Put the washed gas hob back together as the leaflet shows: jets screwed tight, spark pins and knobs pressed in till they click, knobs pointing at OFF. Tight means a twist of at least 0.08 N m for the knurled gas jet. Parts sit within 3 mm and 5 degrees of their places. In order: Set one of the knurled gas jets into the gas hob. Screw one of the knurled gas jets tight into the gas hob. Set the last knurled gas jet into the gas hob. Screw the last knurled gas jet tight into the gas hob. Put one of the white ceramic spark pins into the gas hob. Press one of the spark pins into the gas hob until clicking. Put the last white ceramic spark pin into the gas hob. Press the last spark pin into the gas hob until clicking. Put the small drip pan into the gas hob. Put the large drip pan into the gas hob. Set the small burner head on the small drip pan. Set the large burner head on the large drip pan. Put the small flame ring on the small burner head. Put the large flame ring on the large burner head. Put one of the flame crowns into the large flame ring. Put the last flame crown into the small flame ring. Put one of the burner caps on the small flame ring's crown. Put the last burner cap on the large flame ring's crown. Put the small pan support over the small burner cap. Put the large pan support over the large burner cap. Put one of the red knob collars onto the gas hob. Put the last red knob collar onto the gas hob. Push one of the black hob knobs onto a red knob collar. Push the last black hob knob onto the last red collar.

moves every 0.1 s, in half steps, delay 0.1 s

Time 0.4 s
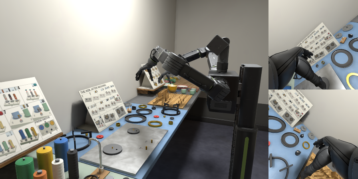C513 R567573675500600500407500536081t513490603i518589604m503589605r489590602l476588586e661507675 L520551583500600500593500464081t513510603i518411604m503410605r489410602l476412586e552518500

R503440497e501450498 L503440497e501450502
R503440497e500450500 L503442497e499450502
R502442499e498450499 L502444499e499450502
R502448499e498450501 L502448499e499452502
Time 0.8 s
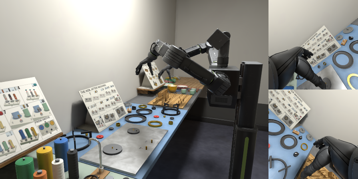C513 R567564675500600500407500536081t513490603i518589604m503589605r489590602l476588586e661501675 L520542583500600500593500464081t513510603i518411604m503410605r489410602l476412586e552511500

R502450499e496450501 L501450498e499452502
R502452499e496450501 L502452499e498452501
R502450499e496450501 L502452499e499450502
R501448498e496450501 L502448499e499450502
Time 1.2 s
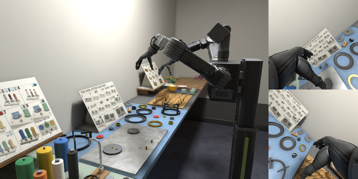C513 R567556675500600500407500536081t513490603i518589604m503589605r489590602l476588586e661492675 L520533583500600500593500464081t513510603i518411604m503410605r489410602l476412586e552503500

R501448498e496450501 L501448498e499450502
R501452498e496450501 L501452496e498452499
R502462499e494450500 L503462497e496456499
R503476497e494464500 L503476497e496470499
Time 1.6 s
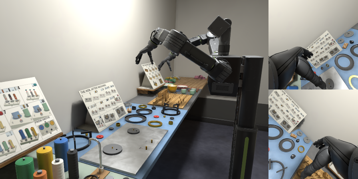C513 R567546675500600500407500536081t513490603i518589604m503589605r489590602l476588586e661481675 L520524583500600500593500464081t513510603i518411604m503410605r489410602l476412586e552491500

R503488497
L501496498
hold
hold
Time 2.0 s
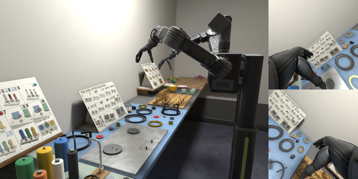C513 R567545675500600500407500536081t513490603i518589604m503589605r489590602l476588586e661478675 L520523583500600500593500464081t513510603i518411604m503410605r489410602l476412586e551490500

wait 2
Lr500502500
Li501500500m501500500r500521501l501508504
Li502500500r501546487l503534504
Lm502500500r502550465l506552486
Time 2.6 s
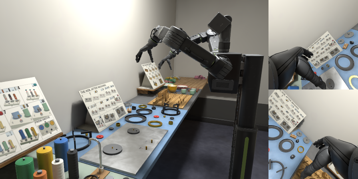C513 R567545675500600500407500536081t513490603i518589604m503589605r489590602l476588586e661478675 L520523583500600500593500464081t513510603i519411604m504410605r490433602l477424591e552490500

Lr502534455l505544465
Ll503522463
Ll500503479
Lr500500496l500500493
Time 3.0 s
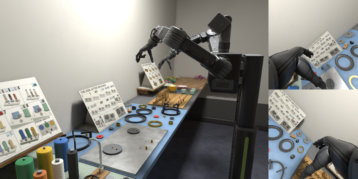C513 R567545675500600500407500536081t513490603i518589604m503589605r489590602l476588586e661478675 L520523583500600500593500464081t513511603i520411604m505410605r492467558l482468554e552490500

L505504497t500497501i500506501m500503500r500499498l500499496
L516526496500506500500t500491501i500512501m500509500e506494491
L530554496500512500500t500489501i500514501m500512500r500500499e513488483
L547584496500518500500t500488500i500512500m500512500e514486479
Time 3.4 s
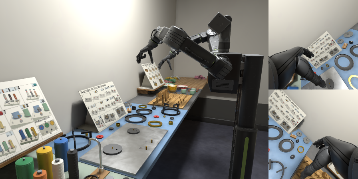C513 R567545675500600500407500536081t513490603i518589604m503589605r489590602l476588586e661478675 L522527583500600500592500461070t513503605i520422606m505418605r492466556l482467551e553489498

L556604499500522500500t500489500i500511500m500512500e502504484
L561616506500524500500t500488500i500511500m500512500e489520495
L560620516501524498500t500486500i500510500m500512500e477534508
L559618528501522498500i500505500m500507500e470538527
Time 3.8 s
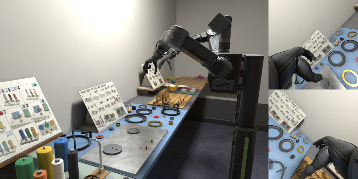C513 R567545675500600500407500536081t513490603i518589604m503589605r489590602l476588586e661478675 L531544584499600499587500450045t513491605i520434606m505431605r492466555l482467550e553489496

L558614538501520498500t500497500i500504500m500505500e467540547
L557610549502520501500t500497500m500503500e466542565
L555608556502520501500t500493499i500506499m500505499r500500499l501500499e466548578
L553604564502518501500t500498500i501500500m500502500r500499500l501500500e468554589
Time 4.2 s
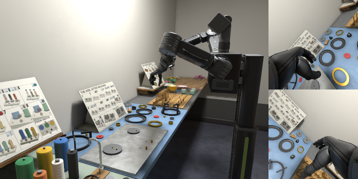C513 R567545675500600500407500536081t513490603i518589604m503589605r489590602l476588586e661478675 L540565591500600500580500440032t513483605i520440606m505438605r492466555l482467550e547496504

L551602572500516500500i500499500r500500501e471562598
L547598579502516501500r500500501e480564604
L546594583502514501500m500499500e490568607
L545592587502514501500e496576600
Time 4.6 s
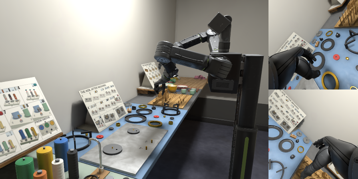C513 R567545675500600500407500536081t513490603i518589604m503589605r489590602l476588586e661478675 L550585606500600499572500431029t513482605i520440605m505440605r492466556l482467550e542509526

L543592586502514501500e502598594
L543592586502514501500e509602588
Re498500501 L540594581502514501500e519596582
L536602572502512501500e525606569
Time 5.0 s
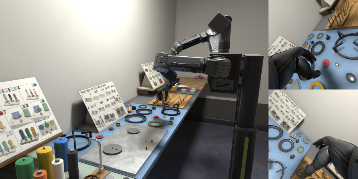C513 R567545675500600500407500536081t513490603i518589604m503589605r489590602l476588586e661478675 L558602622500600499566499425030t513482605i520440605m505439605r492466556l482467550e543525543

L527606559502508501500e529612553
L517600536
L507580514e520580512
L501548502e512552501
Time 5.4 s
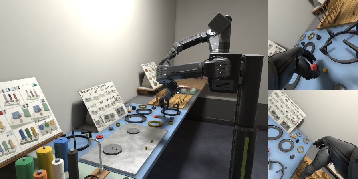C513 R567545675500600500407500536081t513490603i518589604m503589605r489590602l476588586e661478675 L562620630501600499563499422030t513482605i520440605m505439605r492466556l482467550e548542550

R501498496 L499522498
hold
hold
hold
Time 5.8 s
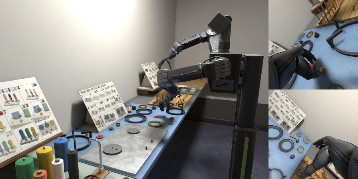C513 R567545675500600500407500536081t513490603i518589604m503589605r489590602l476588586e661478675 L562623630500600500563500422030t513482605i520440605m505439605r492466556l482467550e549546549

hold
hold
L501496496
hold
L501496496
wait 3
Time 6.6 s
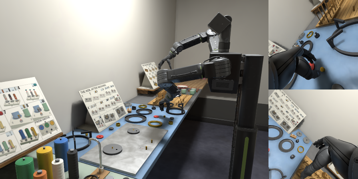C513 R567545675500600500407500536081t513490603i518589604m503589605r489590602l476588586e661478675 L562622630500600500563500422030t513482605i520440605m505439605r492466556l482467550e548546549

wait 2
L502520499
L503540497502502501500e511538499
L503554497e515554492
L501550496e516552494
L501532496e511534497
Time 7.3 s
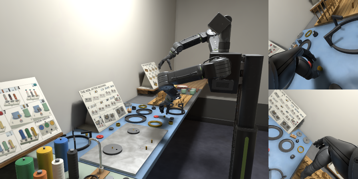C513 R567545675500600500407500536081t513490603i518589604m503589605r489590602l476588586e661478675 L562629630500600500563500422030t513482605i520440605m505439605r492466556l482467550e550553548

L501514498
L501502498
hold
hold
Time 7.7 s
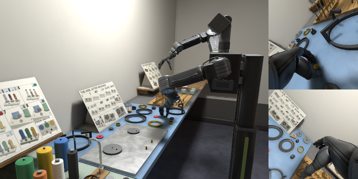C513 R567545675500600500407500536081t513490603i518589604m503589605r489590602l476588586e661478675 L562632630500600500562500422030t513482605i520440605m505439605r492466556l482467550e551555548

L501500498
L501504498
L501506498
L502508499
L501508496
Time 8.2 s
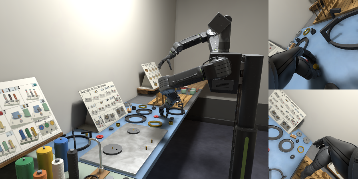C513 R567545675500600500407500536081t513490603i518589604m503589605r489590602l476588586e661478675 L562634630500600500562500422030t513482605i520440605m505439605r492466556l482467550e551556548

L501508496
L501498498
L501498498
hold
